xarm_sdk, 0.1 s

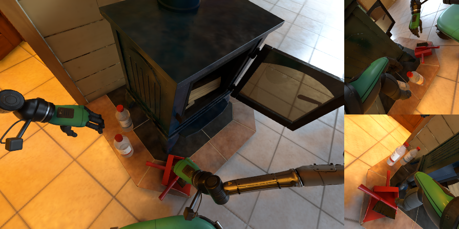R 378 -118 308, 4 -5 -100, 77 64 0, 17, tips 15 24 125, 15 69 125, 7 43 74, -10 40 66, -21 39 60. L 543 208 456, 0 0 -100, -9 100 0, 70, tips 15 -4 124, 21 -89 125, 4 -89 125, -12 -90 122, -26 -88 109. Camera 296 -15 978, 48 -14 -87, -15 -99 8
right.set_servo_cartesian([378.1, -118.1, 307.7, 179.9, 3.7, 129.6])
right.set_gripper_position(149)
right.move_thumb(15.0, 24.4, 124.6)
right.move_index(15.2, 69.4, 125.4)
right.move_middle(6.5, 43.0, 73.9)
right.move_ring(-9.9, 40.3, 66.1)
right.move_little(-21.2, 38.8, 59.9)
left.set_servo_cartesian([542.6, 208.0, 456.4, -179.8, -0.3, -175.0])
left.set_gripper_position(616)
left.move_thumb(15.2, -4.3, 124.1)
left.move_index(20.8, -88.9, 125.3)
left.move_middle(4.1, -89.0, 125.1)
left.move_ring(-12.3, -89.7, 121.6)
left.move_little(-26.4, -88.0, 109.4)

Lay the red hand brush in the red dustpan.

right.set_servo_cartesian([381.2, -123.6, 325.3, 180.0, 3.5, 129.6])
right.set_gripper_position(147)
right.move_thumb(14.9, 24.7, 124.4)
right.move_index(14.9, 69.4, 125.2)
right.move_middle(6.5, 43.2, 73.8)
right.move_ring(-9.9, 40.4, 65.5)
right.move_little(-21.0, 38.7, 59.9)
left.set_servo_cartesian([542.8, 207.9, 456.6, -179.8, -0.3, -175.0])
left.move_thumb(15.3, -3.6, 124.0)
left.move_index(20.8, -89.1, 125.3)
left.move_middle(4.2, -88.9, 125.2)
left.move_ring(-12.2, -89.2, 121.3)
left.move_little(-27.1, -91.6, 108.0)
